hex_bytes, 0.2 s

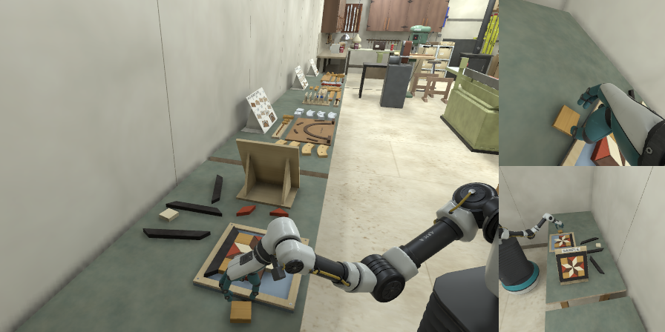R -13 668 577, 0 100 0, -100 0 1, 45, tips 15 17 124, 24 77 125, 6 77 125, -10 41 66, -21 39 60. Base. Camera 745, 1 43 90, 100 -1 0

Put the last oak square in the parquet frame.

8048058208008008007F78007D28007FF82F800800830800800800800800800800800800800
